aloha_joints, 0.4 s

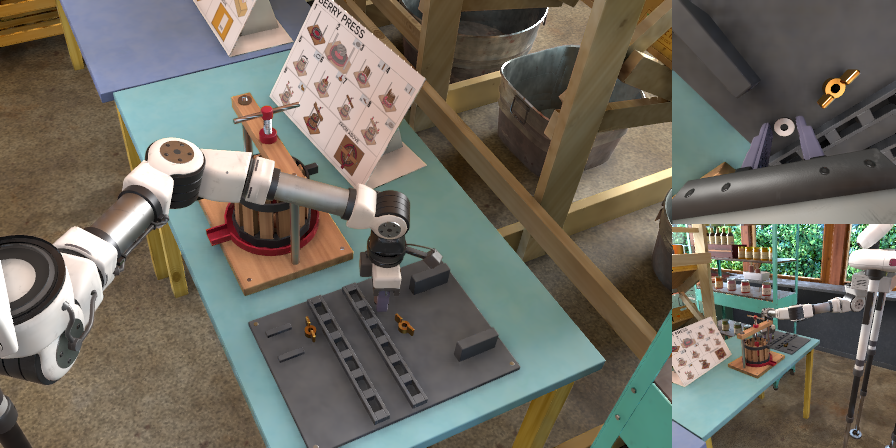R joints -52 84 104 80 94 75 -6, 810 118 12, 0 0 -100, -39 -92 0, 34. Torso joints 682. Base. Camera 339 -625 1135, 31 61 -73, 91 -42 3
[-0.901, 1.467, 1.809, 1.393, 1.634, 1.314, -0.107, 0.31, 0.682, 0.000, 0.000, 0.000]

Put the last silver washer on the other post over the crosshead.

[-0.900, 1.466, 1.811, 1.391, 1.634, 1.312, -0.075, 0.24, 0.682, 0.000, 0.000, 0.000]
